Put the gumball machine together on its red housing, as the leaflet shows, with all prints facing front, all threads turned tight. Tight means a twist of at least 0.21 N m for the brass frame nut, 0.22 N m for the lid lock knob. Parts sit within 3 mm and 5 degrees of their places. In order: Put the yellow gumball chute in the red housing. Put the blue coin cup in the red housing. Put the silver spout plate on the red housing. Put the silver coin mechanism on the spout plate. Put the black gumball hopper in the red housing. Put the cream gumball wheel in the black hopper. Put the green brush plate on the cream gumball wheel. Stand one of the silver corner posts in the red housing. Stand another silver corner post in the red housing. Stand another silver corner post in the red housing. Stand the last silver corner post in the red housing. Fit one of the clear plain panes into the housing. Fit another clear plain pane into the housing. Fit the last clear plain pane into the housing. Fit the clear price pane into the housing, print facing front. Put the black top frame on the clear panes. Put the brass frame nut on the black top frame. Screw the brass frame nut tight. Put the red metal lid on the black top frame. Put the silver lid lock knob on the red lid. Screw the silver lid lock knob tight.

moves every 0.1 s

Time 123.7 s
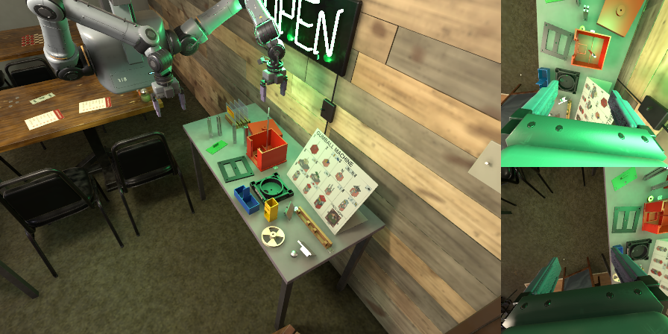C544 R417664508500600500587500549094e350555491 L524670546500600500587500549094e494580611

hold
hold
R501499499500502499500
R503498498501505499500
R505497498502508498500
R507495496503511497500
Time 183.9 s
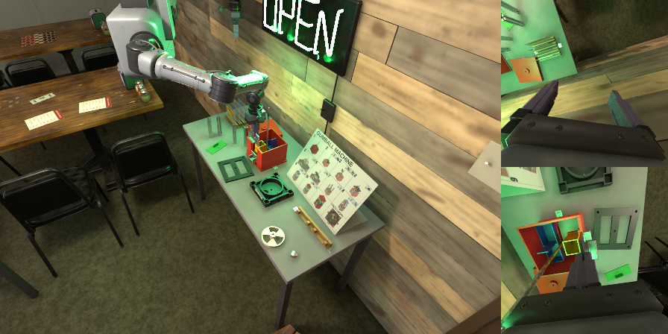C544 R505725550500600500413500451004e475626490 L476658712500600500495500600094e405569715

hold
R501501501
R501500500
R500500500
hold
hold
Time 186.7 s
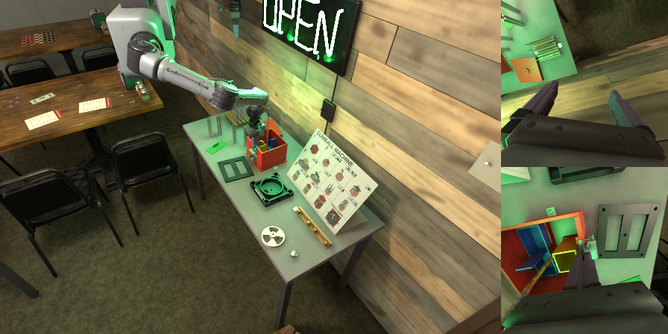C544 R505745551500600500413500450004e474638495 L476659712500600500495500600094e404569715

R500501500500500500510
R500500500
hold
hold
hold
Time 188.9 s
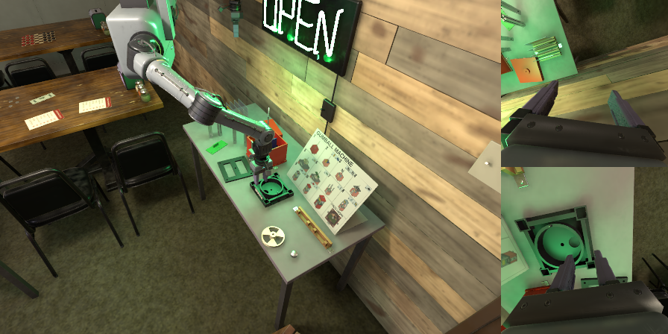C544 R511753490499600500412500453037e460634468 L476659712500600500495500600094e404569715

R501512492
hold
hold
hold
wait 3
R500510500
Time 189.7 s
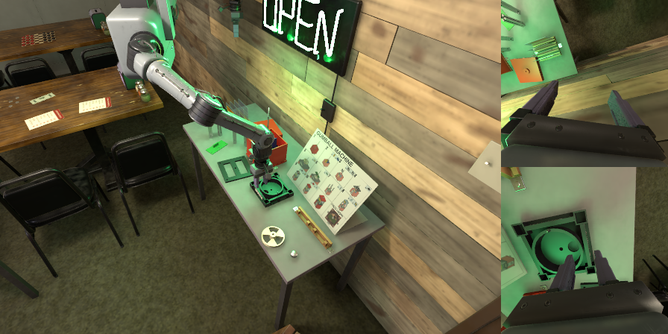C544 R511755489500600500411500453037e460636469 L476659712500600500495500600094e404569715

R501520500
R500528501
R500530500
R500527500
R500521500
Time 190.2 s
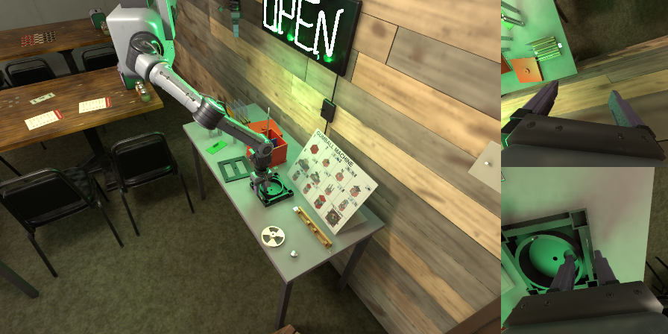C544 R511769489499600500412500453037e461646476 L476659712500600500495500600094e404569715

R501512500
hold
hold
R500499499500500500462
hold
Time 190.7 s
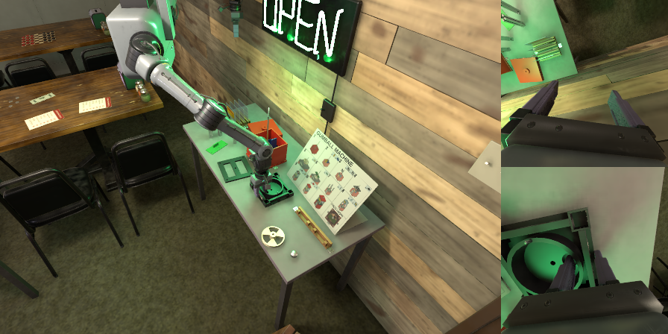C544 R511772489500600500412500453037e461648479 L476659712500600500495500600094e404569715

R500500500
hold
hold
hold
hold
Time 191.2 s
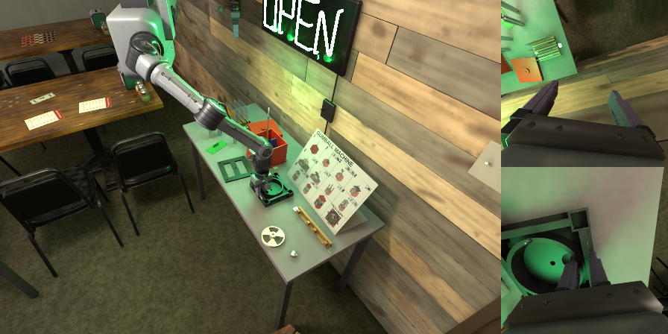C544 R511772489499600500412499453022e462648479 L476659712500600500495500600094e404569715

R500500500500500499500
hold
hold
R501488500
R501474501
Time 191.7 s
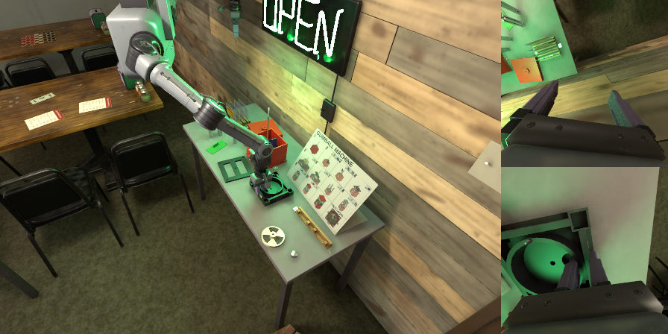C544 R511770490499600500412499453022e461647477 L476659712500600500495500600094e404569715

R503459506e500470479
R504448512
R504444519
R503444522501499500500
R503444524
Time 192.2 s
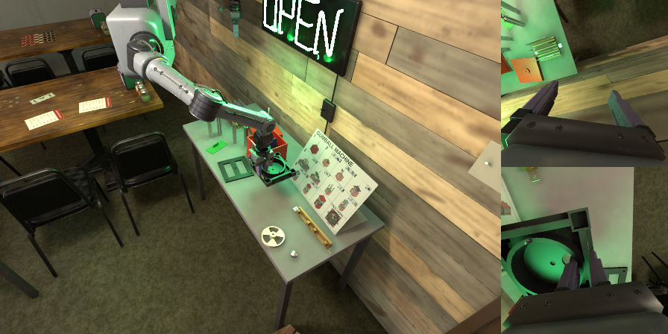C544 R512744497500600500412500453022e461630467 L476659712500600500495500600094e404569715

R504444525
R504445525e506474500
R503445526
R503444526500499500500
R503444526e508466508 Le500499500
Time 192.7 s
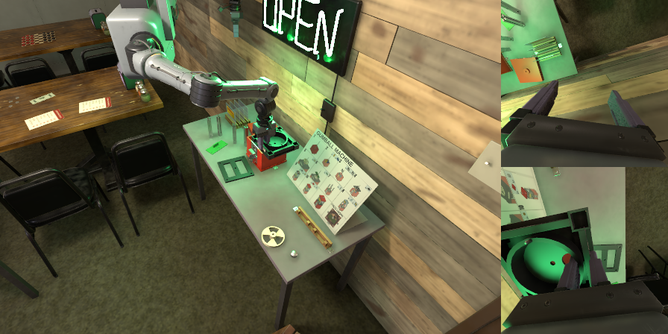C544 R514713510500600500412500452022e463616467 L476659712500600500495500600094e404569715

R503444527e509452513
R503445528e508451517
R501450532e507456520
R498456538501499500500e507461524
R494469546e509470529
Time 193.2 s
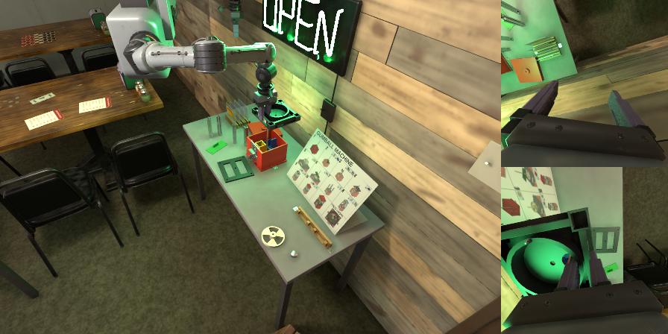C544 R514685527500600500413500451022e467592477 L476658712500600500495500600094e405568715

R489485551e511485529
R486499550e513498529
R487508545e513504527
R491514530501499500500
R496515515
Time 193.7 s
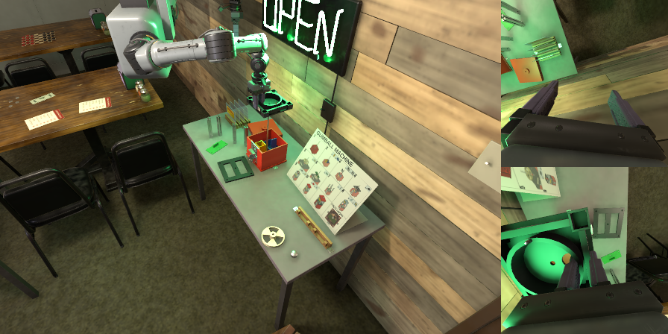C544 R508686552499600500413499451021e474590492 L476658712500600500495500600094e405568715

R499510504
hold
R501498500
hold
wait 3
R500500500
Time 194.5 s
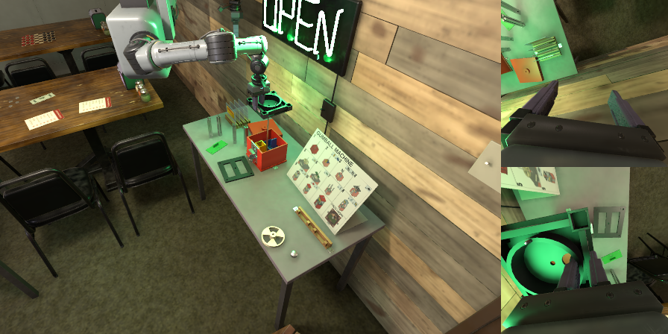C544 R508688553499600500413499450021e475592493 L476659712500600500495500600094e404568715

R500502500500500498500
R500504500
R501504500
R501504500
R501504500
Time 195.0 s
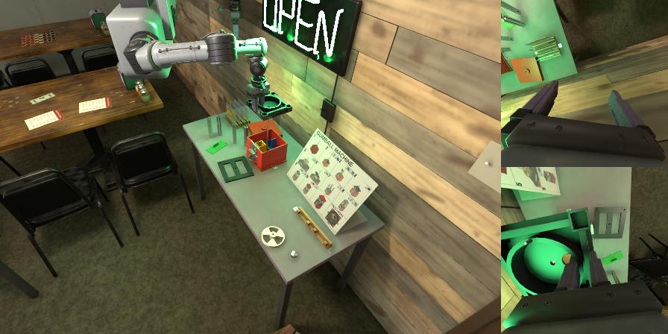C544 R508690553500600500413500451021e475593493 L476659712500600500495500600094e404568715

R500504500
R500504500
R500504500
R501504500
R501504500
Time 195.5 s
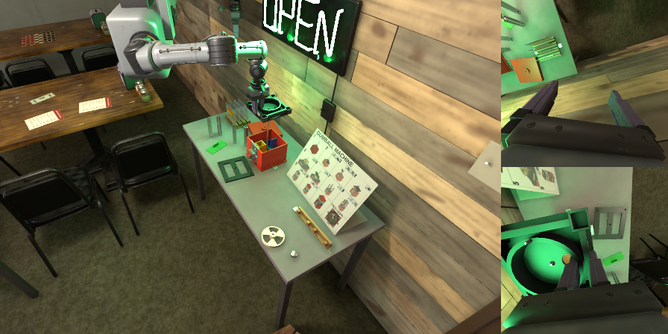C544 R508693553500600500413500450021e476595493 L476659712500600500495500600094e404568715

R501505501500500500500
R501505501
R501505500
R500504500
R500504500
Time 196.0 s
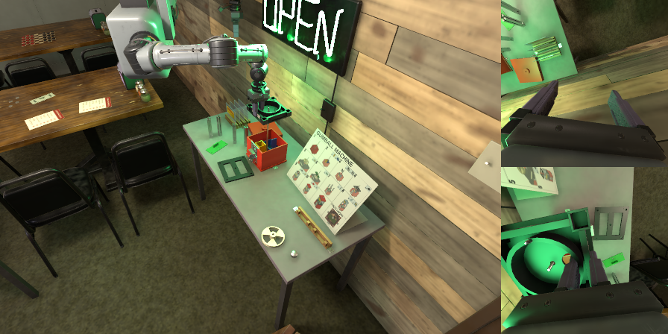C544 R508697553499600499413499451021e476597494 L476659712500600500495500600094e404568715

R500504500
R500504500
R501504500
R501505500
R500504500
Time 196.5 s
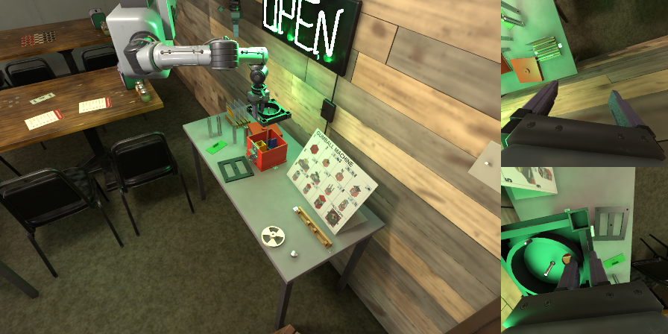C544 R508700553499600499413499451021e477599495 L476659712500600500495500600094e404568715

R500504500
R501504500
R501505500
R501504500
R500504500
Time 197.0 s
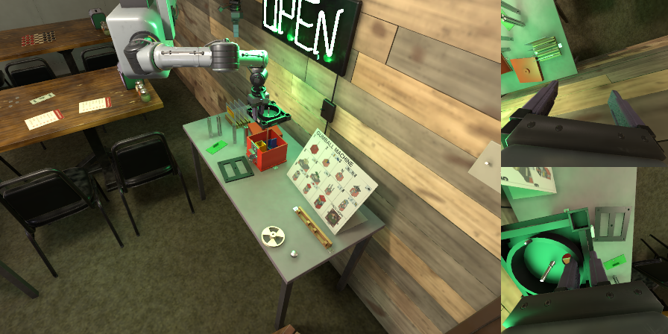C544 R508703553499600499413499450021e477601495 L476659712500600500495500600094e404568715

R501503501
hold
hold
R500498499
hold
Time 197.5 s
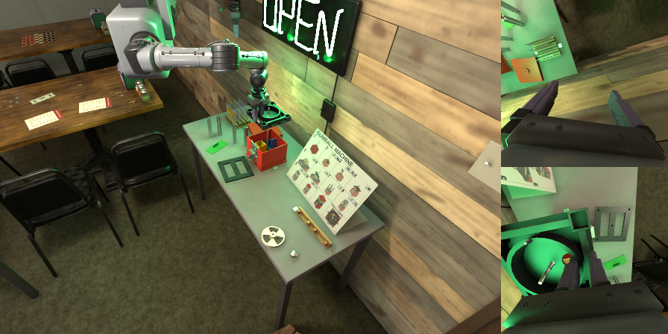C544 R508704553499600499413499450021e477601495 L476659712500600500495500600094e404568715

hold
R501510501e501503502
R501524501e502510503
R500536500e503522504
R500543500e504527506
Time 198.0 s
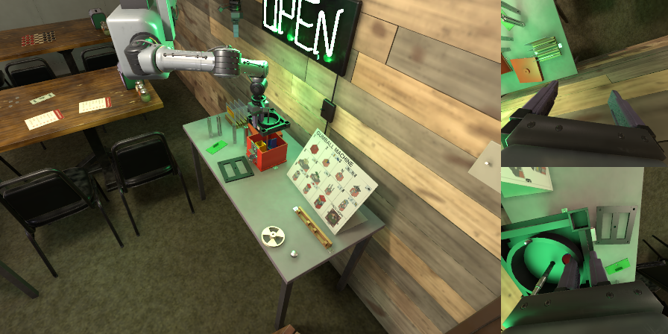C544 R508716553499600499413499450021e478607497 L476659712500600500495500600094e404569715

R500547501e503528509 Le500498501
R501547500e501527509
R500542500501500499500
R500534500
R501523501
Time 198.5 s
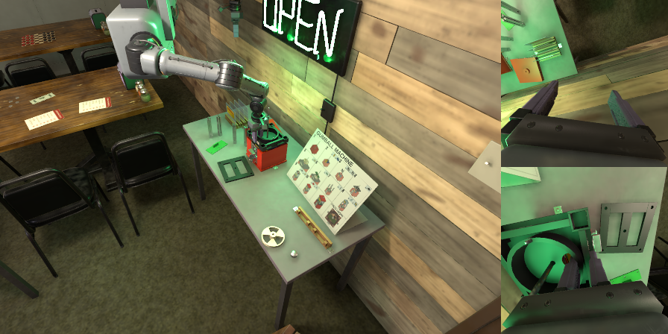C544 R508739553499600500413499451021e479622503 L476659712500600500495500600094e404569715

R501513500
R501505500
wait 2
R500501500500500500510
R500500500
hold
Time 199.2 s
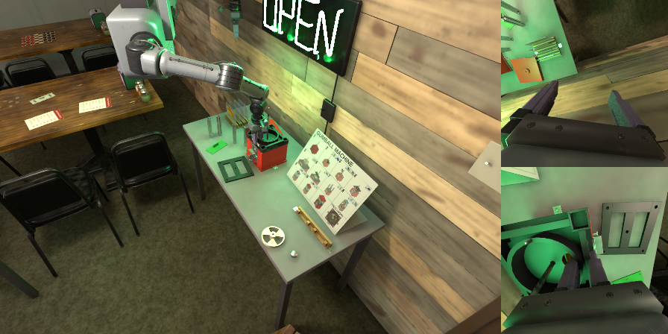C544 R508741553500600500413500451021e479624503 L476659712500600500495500600094e404569715

hold
hold
hold
hold
hold
R500487499
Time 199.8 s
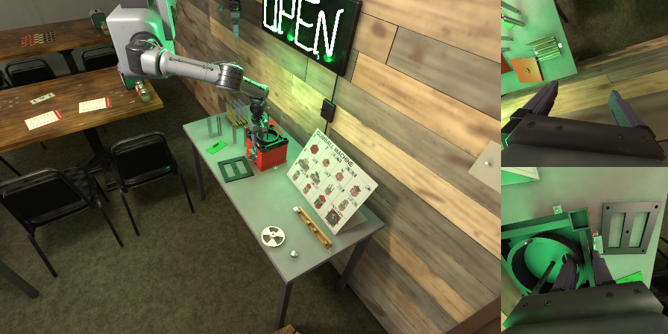C544 R508740553499600500413500451031e479624503 L476659712500600500495500600094e404569715

R499475498500501500500
R498471494502505500500
R494474487504511502503e494484472
R489481470507523503500e484490451
R487490455511534504505e471498432
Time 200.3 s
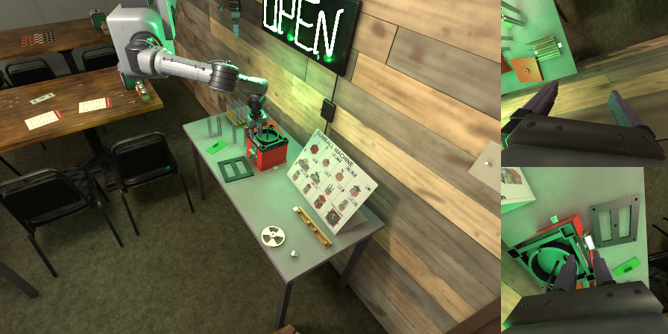C544 R505728546499600507405501468031e475616488 L476658713500600500495500600094e404569715

R489501445513537503500
R494509443513535501508
R499515444512533499500
R503519444511532497500
R506520444511533496500e454510463
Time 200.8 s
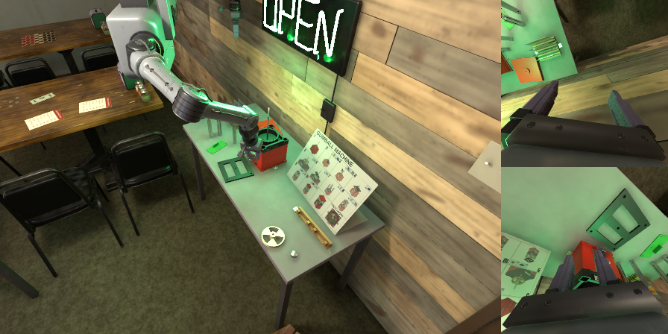C544 R503733515510595528406500534039e451622455 L476659712500600500495500600094e404569715

R508520442511534494505e457507470
R509518443510536492500
R509516443509537491500
R509516441508536490500
R509516439506533489500
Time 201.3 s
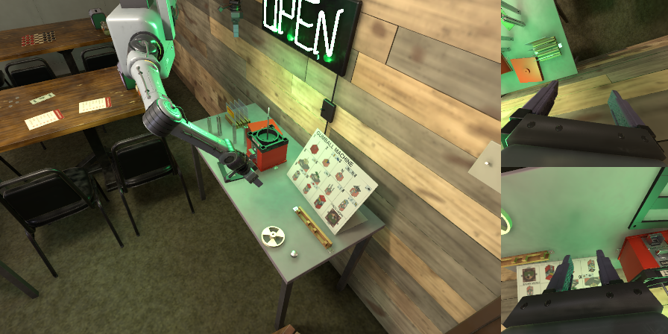C544 R507743479547585524454500589044e430627443 L476659712500600500495500600094e404569715

R510516438504529490500
R509517438503526491500e496511501
R509518439501524491500
R509519440500521492500
R509521443500519493500
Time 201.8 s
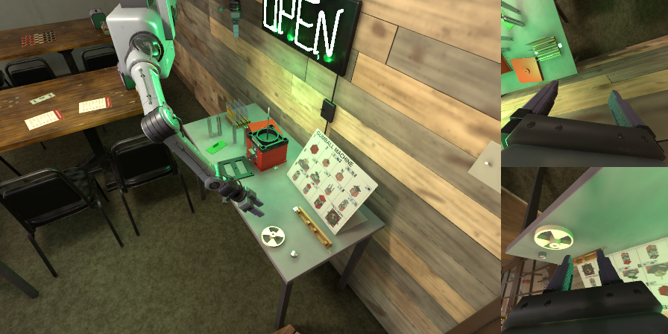C544 R511753445566575501499500600044e426634444 L476659712500600500495500600094e404569715

R510520447500517493500
R510518462500513495500
R508514478499508497500
R506508491
R503503499
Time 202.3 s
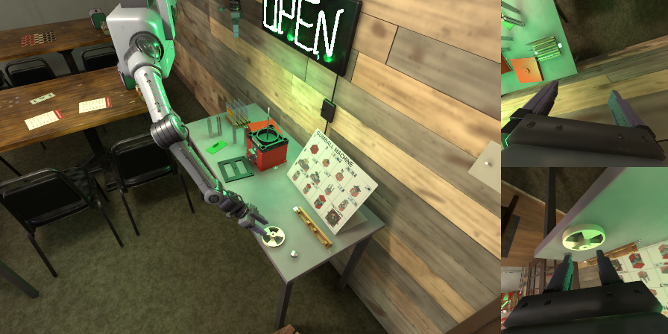C544 R515760430570571489516500599044e430645449 L476658712500600500495500600094e404569715

hold
R500501501
Re504499501
hold
hold
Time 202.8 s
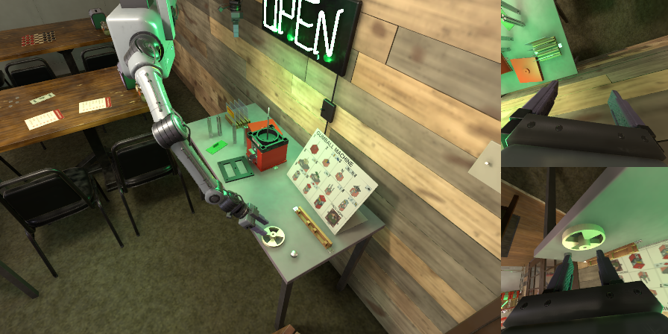C544 R515760430570571489516500599044e431645450 L476659712500600500495500600094e404569715

hold
R511509499
R522518498
R526522499
R521520498
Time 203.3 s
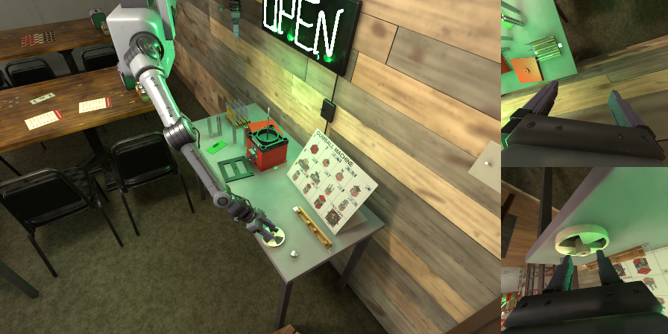C544 R524767429570571489515500599044e436655459 L476658712500600500495500600094e404569715

R511512498
R503504499
hold
R500500499500500500460
R500500501500500500460
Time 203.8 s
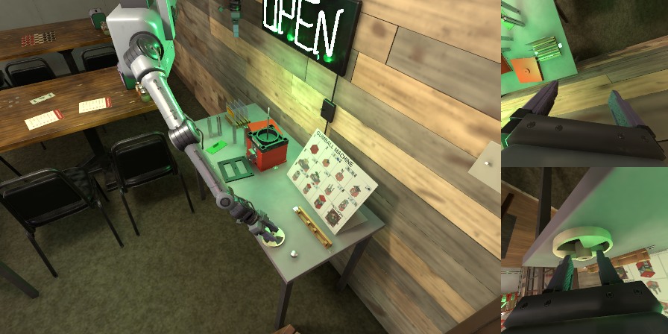C544 R526769428570571489515500599044e438662465 L476659712500600500495500600094e404569715

R500500501500500500460
hold
R500500500500500500471
hold
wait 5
R500492501
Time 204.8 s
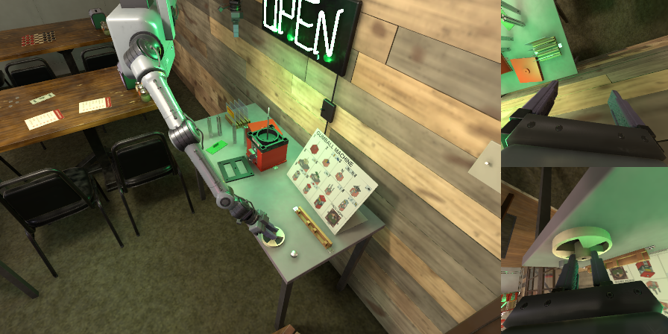C544 R526769428570571489515500599026e438662465 L476659712500600500495500600094e404569715

R500482503
R500474511500499500500
R498472525501497500500
R497468538501496500500
R497464545500496500500
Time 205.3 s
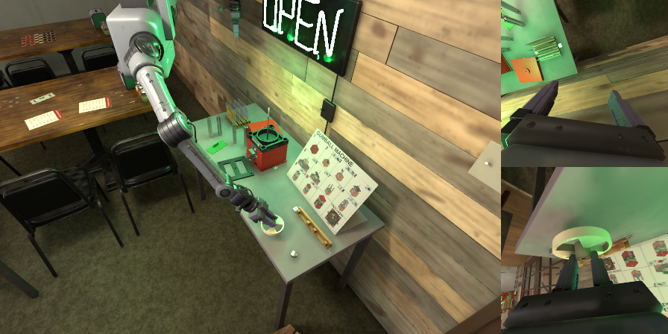C544 R525758436570571491513500599026e434643451 L476659712500600500495500600094e404569715

R498462547500496500500
R497462548500495500500e490473486
R497463549500494500500
R498464550501494500500
R497465550501494500500
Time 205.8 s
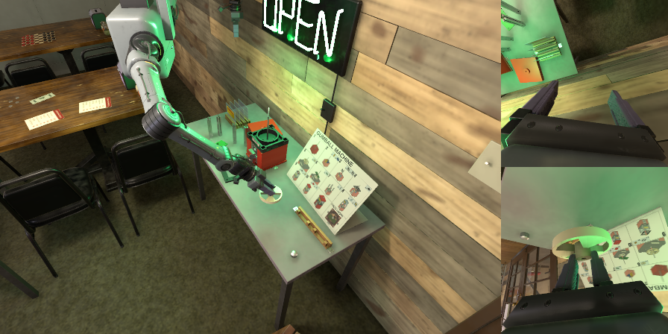C544 R523735466571571498503500600026e428630443 L476659712500600500495500600094e404569715

R497464550500494500500
R498465550500493500500
R498465551500492500500e504490500
R499464551500491500500
R499464550500491500500
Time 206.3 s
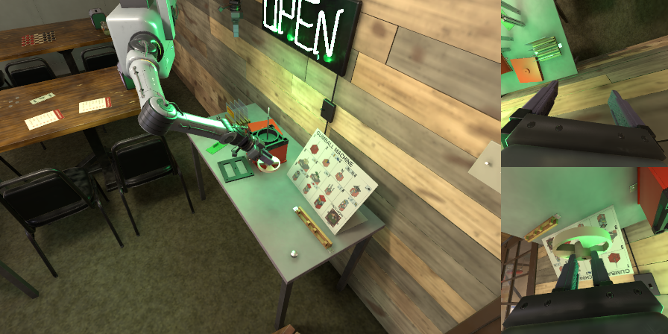C544 R522715494570571508489500599026e427624442 L476659712500600500495500600094e404569715

R499462548500490500500
R500460546501490500500
R501459545501491500500
R502459546500491500500
R502462548500491500500e527488513
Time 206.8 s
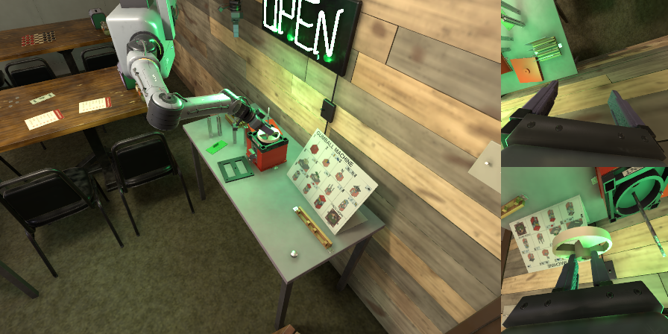C544 R522693520568571520471500596026e434620444 L476659712500600500495500600094e404569715

R501466552500491501500e533490517
R501473555500491501500e537492523
R501481557500491500500
R501490557500492499500
R501499553500493500500
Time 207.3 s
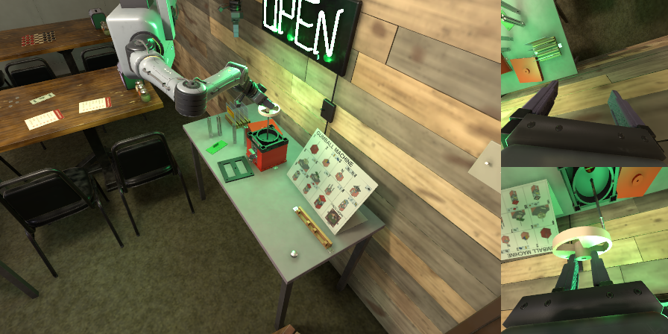C544 R523680550564571531456500590026e454617457 L476659712500600500495500600094e405569715

R500508538500495500500
R500512520500497500500e512504512
R500509507
R500502502
hold
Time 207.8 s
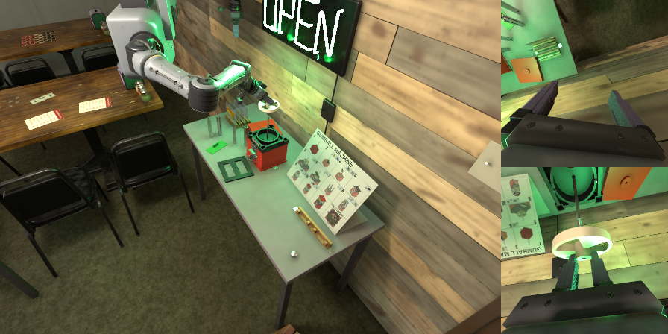C544 R523684561562571534451500587026e461619465 L476659712500600500495500600094e404569715

hold
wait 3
R501501500
R501503500
R501505500500499500500
R501505500
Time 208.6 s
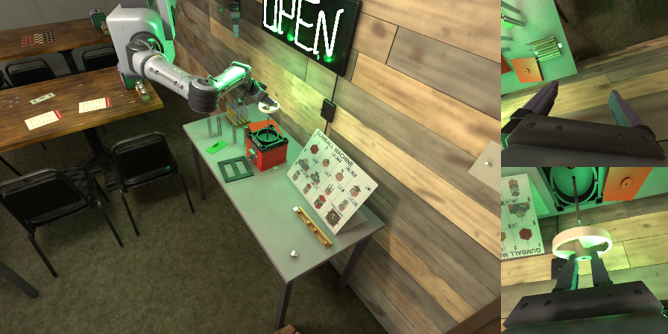C544 R523685561561571535451500587026e461620465 L476659712500600500495500600094e404569715

R500505500
R500505500
R500506500
R500506500
R500505500
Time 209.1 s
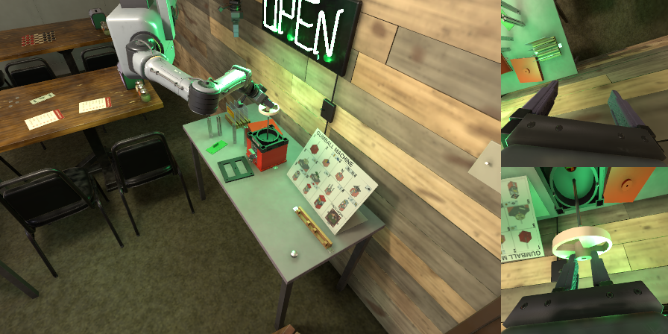C544 R523688561561571535450500587026e461621465 L476659712500600500495500600094e404569715

R500504500
R500505500
R500505500
R500505500
R500505500
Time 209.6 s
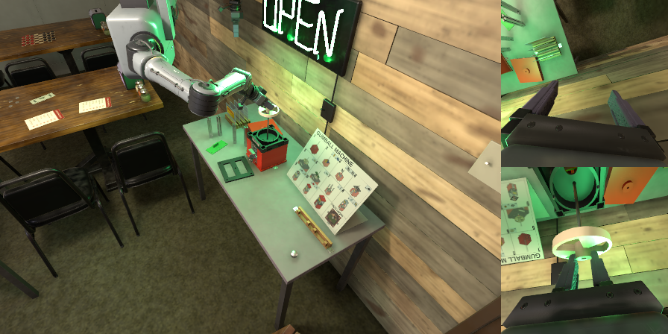C544 R523692561561571535450500587026e460623465 L476659712500600500495500600094e404569715

R500505500
R500505500
R500505500
R500505500
R500506500
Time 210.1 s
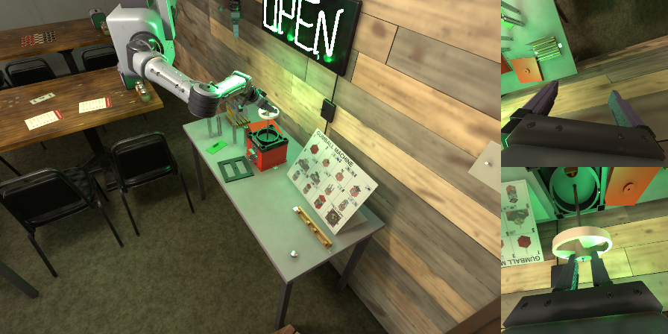C544 R523694561561571535450500587026e460625465 L476659712500600500495500600094e404569715

R500506500
R500505500
R500505500
R500505500
R500505500
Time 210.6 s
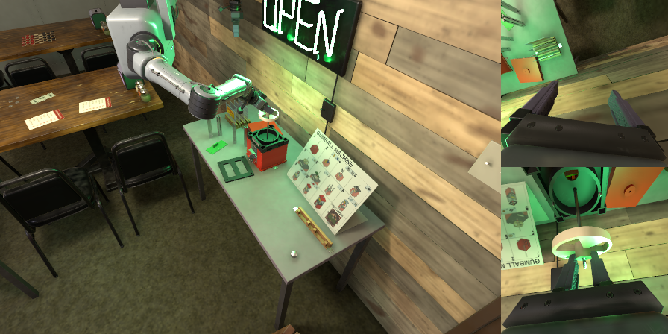C544 R523698561561571535450500587026e460626465 L476659712500600500495500600094e404569715

R500505499
R500505499
R500504500e501499501
hold
hold
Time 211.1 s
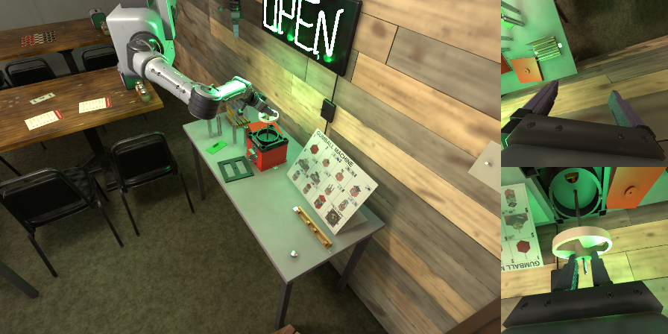C544 R523699561561571535450500587026e460627466 L476658712500600500495500600094e404569715

hold
R499511500
R500523500
R500535500
R500543500e500519507
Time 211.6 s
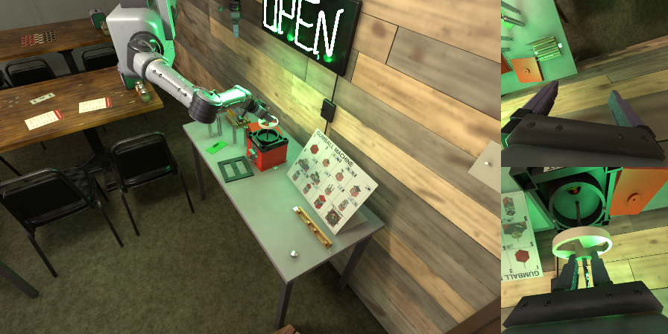C544 R523712561561571535450500587026e460632467 L476659712500600500495500600094e404569715

R499547500e501520510
R500546500e501521512
R500541500e500520511
R500533500e500517510
R500522499e500511507
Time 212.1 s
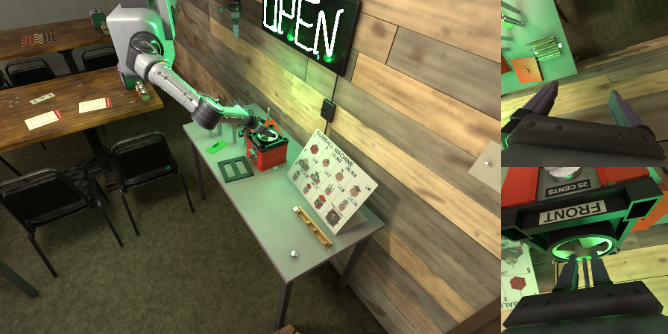C544 R523733561561571535450500587026e460642473 L476659712500600500495500600094e404569715

R500513500
R500506500
hold
hold
R499501499500500500512
hold
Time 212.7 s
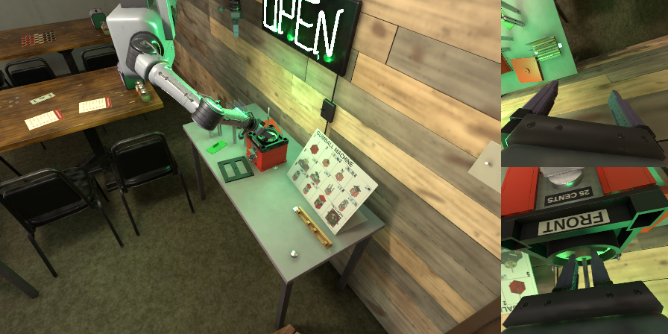C544 R523735561562571535450500587026e460644474 L476659712500600500495500600094e404569715

R500500500
R500500500
hold
R500500500
hold
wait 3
